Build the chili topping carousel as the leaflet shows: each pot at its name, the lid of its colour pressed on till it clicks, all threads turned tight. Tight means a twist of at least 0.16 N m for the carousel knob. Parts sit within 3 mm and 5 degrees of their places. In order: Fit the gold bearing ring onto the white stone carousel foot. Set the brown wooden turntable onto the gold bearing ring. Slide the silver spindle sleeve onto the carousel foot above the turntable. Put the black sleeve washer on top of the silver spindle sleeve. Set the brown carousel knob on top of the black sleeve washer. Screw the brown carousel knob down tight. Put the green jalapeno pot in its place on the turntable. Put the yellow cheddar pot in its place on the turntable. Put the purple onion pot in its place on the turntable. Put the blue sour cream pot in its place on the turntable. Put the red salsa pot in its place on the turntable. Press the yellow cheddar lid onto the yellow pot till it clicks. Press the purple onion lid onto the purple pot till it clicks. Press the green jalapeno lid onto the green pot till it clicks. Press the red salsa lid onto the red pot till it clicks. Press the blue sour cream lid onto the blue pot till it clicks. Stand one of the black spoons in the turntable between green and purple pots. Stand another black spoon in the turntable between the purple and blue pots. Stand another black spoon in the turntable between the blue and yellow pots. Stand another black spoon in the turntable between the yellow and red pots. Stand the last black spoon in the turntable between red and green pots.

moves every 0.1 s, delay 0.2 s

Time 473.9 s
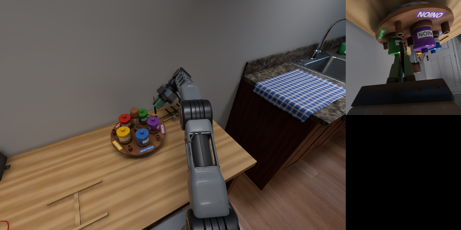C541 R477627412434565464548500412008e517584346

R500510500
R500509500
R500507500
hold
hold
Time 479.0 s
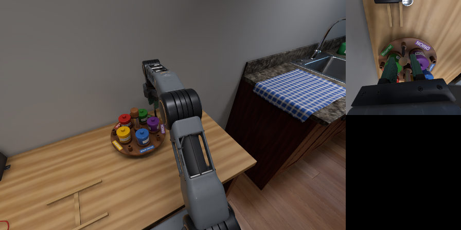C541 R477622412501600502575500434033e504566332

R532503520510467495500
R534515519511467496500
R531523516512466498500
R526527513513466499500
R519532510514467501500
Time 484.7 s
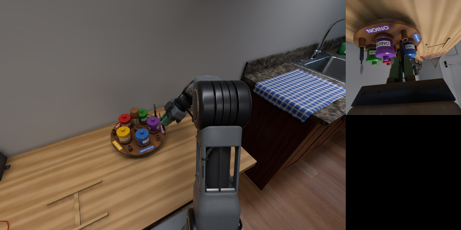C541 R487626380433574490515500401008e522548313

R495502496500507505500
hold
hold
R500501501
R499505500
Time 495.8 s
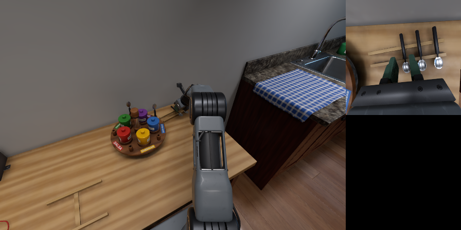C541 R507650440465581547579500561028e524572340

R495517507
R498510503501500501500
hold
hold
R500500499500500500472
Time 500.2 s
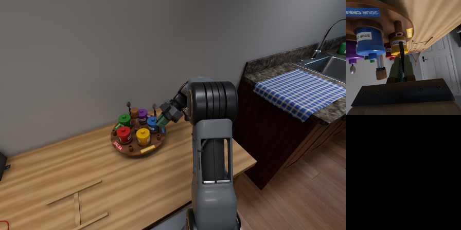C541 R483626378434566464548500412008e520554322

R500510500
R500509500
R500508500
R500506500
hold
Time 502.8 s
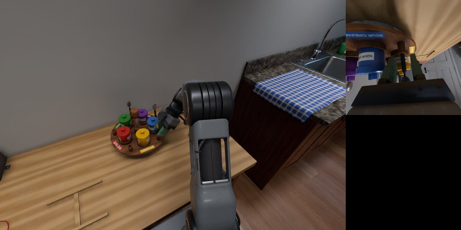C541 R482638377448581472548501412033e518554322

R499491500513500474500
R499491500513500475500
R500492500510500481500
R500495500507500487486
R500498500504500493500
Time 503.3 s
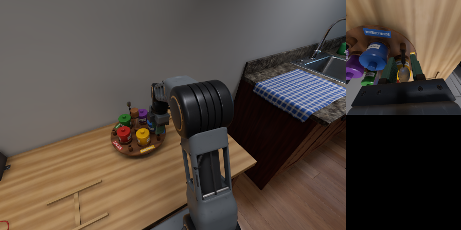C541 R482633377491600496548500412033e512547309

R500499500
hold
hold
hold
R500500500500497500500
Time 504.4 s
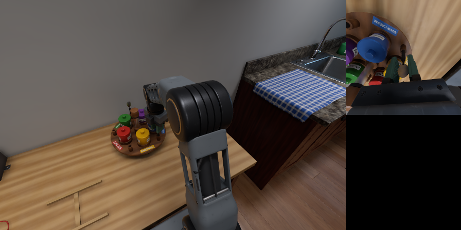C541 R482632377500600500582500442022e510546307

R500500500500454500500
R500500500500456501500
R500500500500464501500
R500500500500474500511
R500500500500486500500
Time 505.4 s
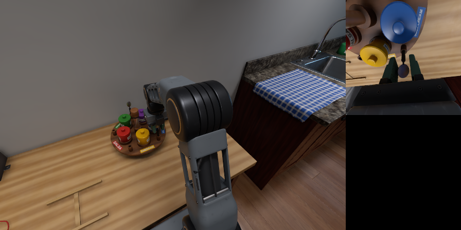C541 R482632377500600500588500547033e510546307

hold
R500490500
R500478500
R502466502501500500500
R504463506502499501495
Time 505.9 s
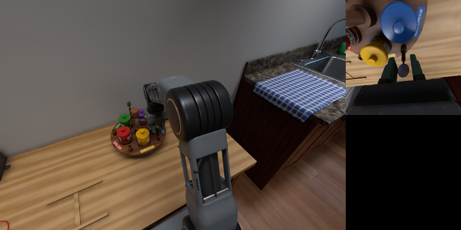C541 R482630377500600500589500547033e511546306

R511475518504498502500
R518491530506497504500
R525508542508497505500
R529517549509497505500
R529523551509497505500
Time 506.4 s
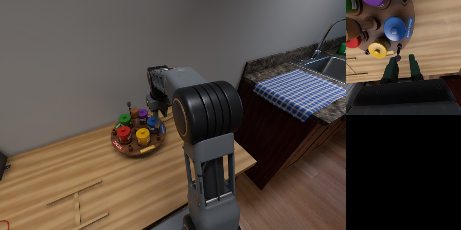C541 R486617385496600506587500549028e513545305

R528526551510497505500
R528528550510497505500
R528530550511497506500
R528531550511497507500
R528531548511497507500
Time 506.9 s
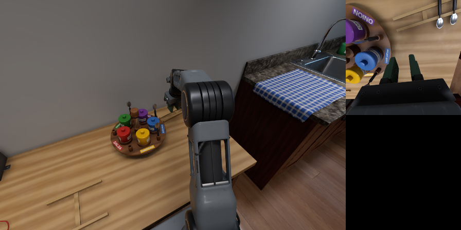C541 R501628411486597521584500554028e518553322

R527530546510497506500
R524527542509498505500
R519520532507498504500
R513514522505499503500
R506507511503500502500
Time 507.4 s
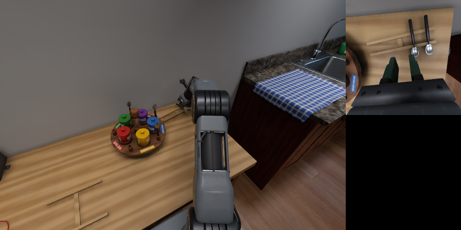C541 R515644436473589536581500559028e526571339

hold
hold
hold
R494505508505499503500
R489510515509499507500
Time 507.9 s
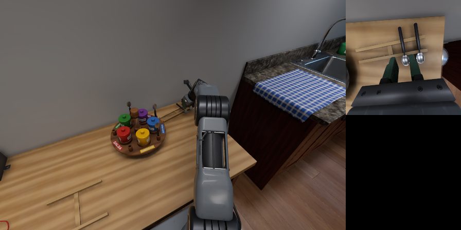C541 R519648442470587540580500560028e528577343

R487515519510499508500
R488517519511499508500
R491518513507499505500
R495517507503500502500
R497510503
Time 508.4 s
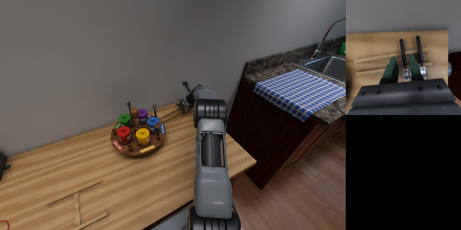C541 R514653450460576551579500561028e528583346

hold
hold
R500500499500500500472
hold
R500500500
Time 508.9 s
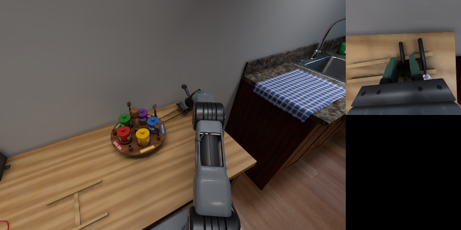C541 R512658451459574553579500561028e528587348

hold
hold
hold
hold
hold
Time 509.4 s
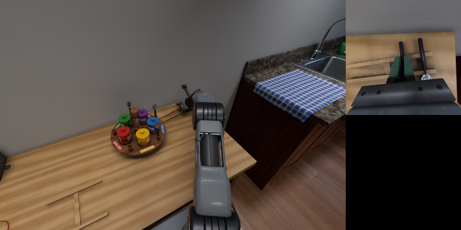C541 R512658451459574553579500561008e528587348

R500489500
R499478498499499500500
R495471485495494496500
R489469471491489492500
R485466460487485487500
R483466452485482484500
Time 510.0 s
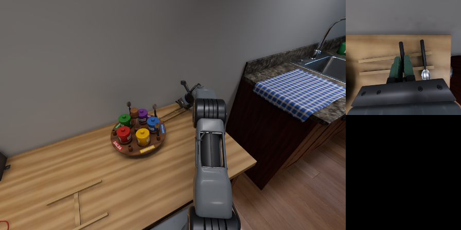C541 R511649447459578547575500566008e527582345

R483466449485481482500
R482465450486481482500
R481465451487481481500
R481465452488481480500
R478465453490481480500
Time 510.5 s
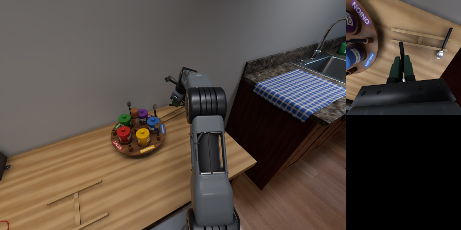C541 R502630422476596515550499586008e520564334

R474467454492481480500
R470472454494481480500
R467476455495481481500
R463481456497481481500
R460487457498481480500
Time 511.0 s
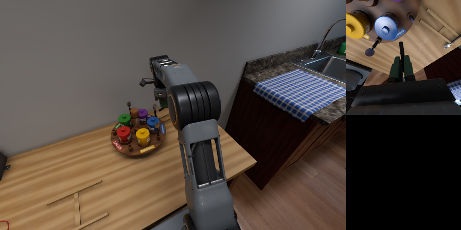C541 R489614397511599499518499598008e510553320

R459496458499480479500
R459505459501480479500
R461515462503480479500
R463523465504481479500
R467529470506482480500
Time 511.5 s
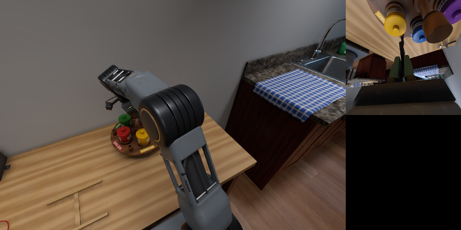C541 R468611374547588509481499598008e499549307

R471531475507483482500
R478525483505487487500
R485518490504492492500
R493509495502496496500
hold
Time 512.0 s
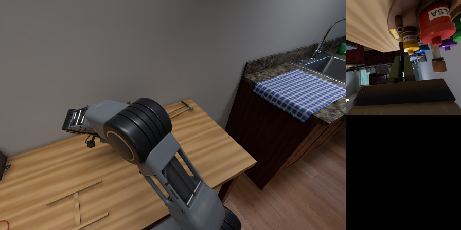C541 R452625361566567534454500589008e484554302

hold
hold
hold
R499505502
R499511503
R499512502
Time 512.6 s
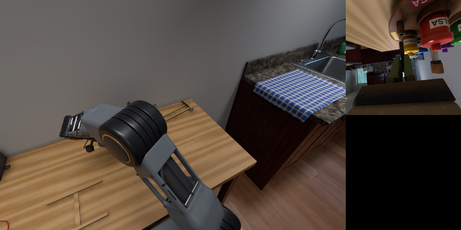C541 R451626360566565536452500588008e481556302

R500510501
R500509500
R500508500
R500505500
hold
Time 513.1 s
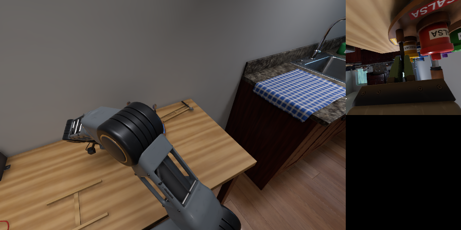C541 R451632361566565536452500588008e479558304

hold
hold
R500505500
R500511500
R500514500
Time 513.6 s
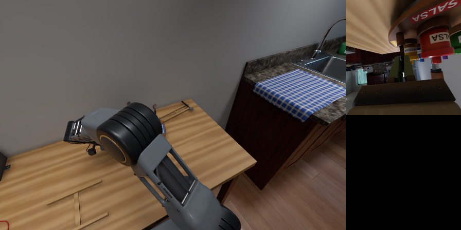C541 R451633361566565536452500588008e479558304

R500512500500500500525
R501507500
R501503500
hold
hold
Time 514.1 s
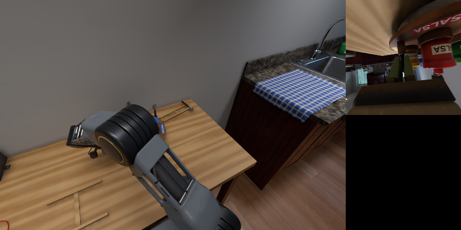C541 R451638361567565536452500588008e477560305

hold
hold
hold
hold
R500498500498500505500
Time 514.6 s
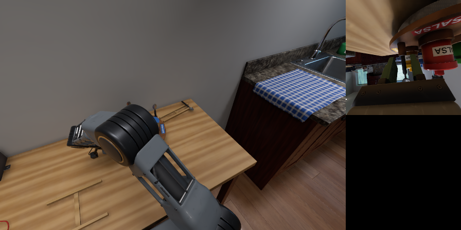C541 R451639361567565536452500588033e477560305

R500497501494500511500
R501495501490500518500
R501493501488500523500
R501491501486500526500
R501491501485500527500
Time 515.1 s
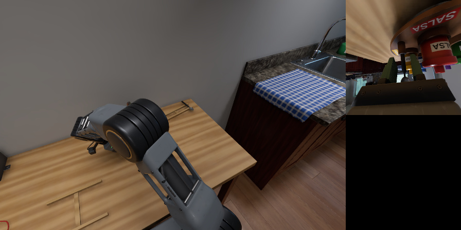C541 R451637361552580528452500588033e482556304

R500491501486501527500
R500491501487501525500
R500492501490500519500
R500494501493500513486
R500497500496500507500
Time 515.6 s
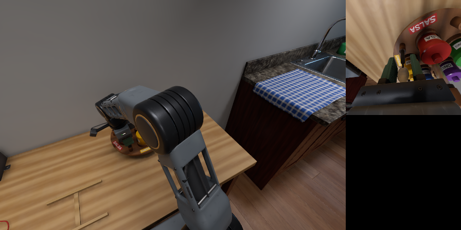C541 R451633362509600505452500588033e497548303

hold
hold
hold
hold
R500500500500503500500
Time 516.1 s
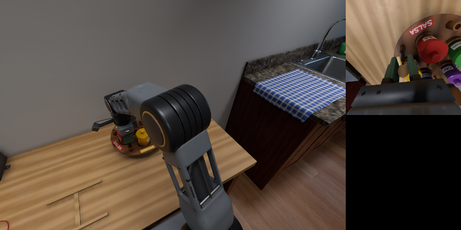C541 R451632362500600500452500588022e500547303

R500500500500520500500
R500500500500537500500
R500500500500546499500
R500500500500547499500
R500500500500547500500
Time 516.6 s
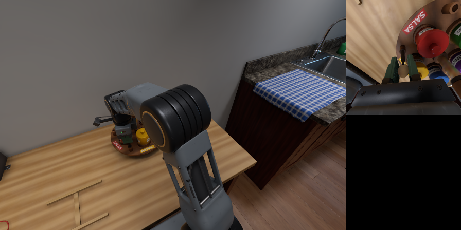C541 R451632362500600500487500599022e500547303

R500500500500547500500
R500500500500547500500
R500500500500546500500
R500500500500538500500
R500500500500527500511
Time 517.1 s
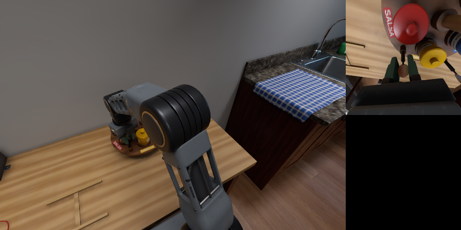C541 R451632362500600500568499573022e500547303

R500500500500514500500
hold
hold
hold
hold
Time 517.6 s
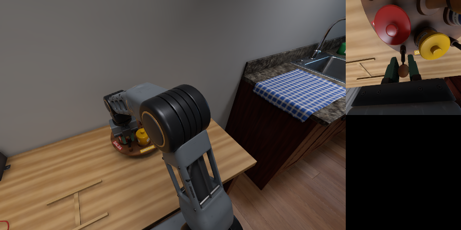C541 R451632362501600500589499546028e500547303

hold
hold
hold
R500491500
R500479500
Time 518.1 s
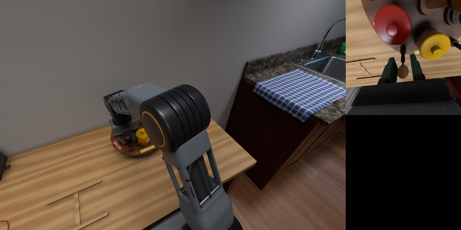C541 R451632362500600500588499547033e500547303

R500465501501500501500
R502458503503500502495
R511462514505500503500
R522472526506500503500
R530486536506500503500
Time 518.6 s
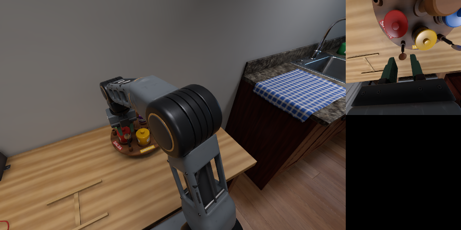C541 R452616363498600504588500547033e504544299

R534495539507500504500
R535500541507500504500
R535500541507500503500
R535500541507499503500
R536500541507498503500
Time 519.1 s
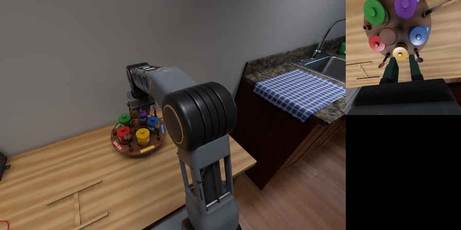C541 R469611383491598515588501547028e510544301

R536500541507498504500
R535501541508498504500
R535501541508498503500
R535500541507498503500
R535500541507498504500
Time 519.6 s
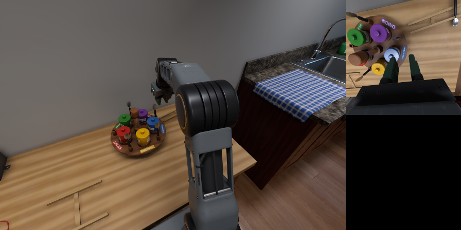C541 R488611404484595527587500550028e514547309

R535500540507499504500
R535500540507499504500
R535500541507498504500
R535500540506498503500
R534500540505498503500
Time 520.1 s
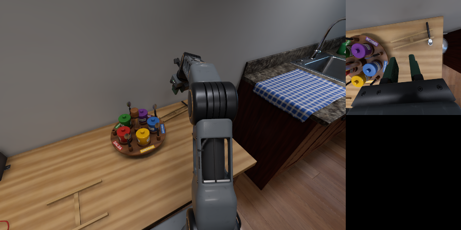C541 R507610426476590538585500553028e521554323

R531502537503498502500
R529504534501498501500
R524514526500498500500
R516532518
R509546510501498500500
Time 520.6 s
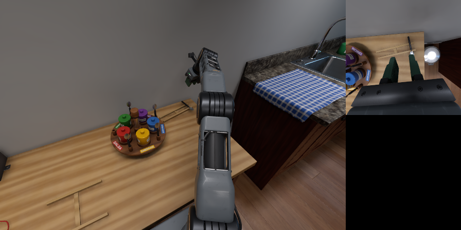C541 R524611446471587541582500557028e529573340

R503551504501498500500
R500551500
R499549499500499500500
R500542499
R500531500
